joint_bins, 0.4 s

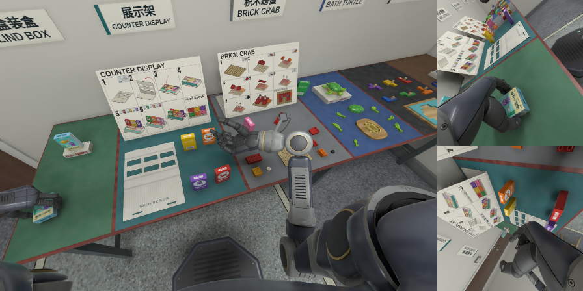R joints 38 8 -28 116 71 -82 126, 456 -64 232, 43 82 37, 19 32 -93, 31, tips 15 15 124, 15 79 126, 6 43 74, -10 40 66, -22 39 60. L joints 88 77 -102 51 125 -82 -113, 359 550 25, 7 2 -100, -38 93 -1, 55, tips 14 -11 124, 24 -81 125, 7 -81 125, -10 -43 56, -22 -42 51. Torso joints 542. Base. Camera 105 -10 614, 59 -10 -80, -16 -99 0

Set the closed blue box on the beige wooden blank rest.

128 128 128 128 128 128 128 84 128 128 128 128 128 128 128 128 128 128 128 128 128 128 128 128 128 128 129 128 128 128 187 128 133 128 128 122 128 128 122 128 128 129 133 128 130 131 128 128 128 128
